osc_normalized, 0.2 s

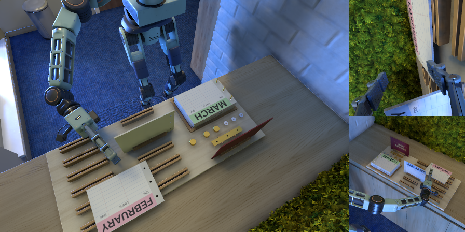R 666 -452 113, 94 29 -16, -15 -5 -99, 82. Base. Camera 905 -379 687, -41 26 -87, 49 87 3

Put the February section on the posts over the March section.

[0.033, 0.070, -0.093, 0.006, 0.014, 0.006, -0.19, 0.000, 0.000, 0.000]
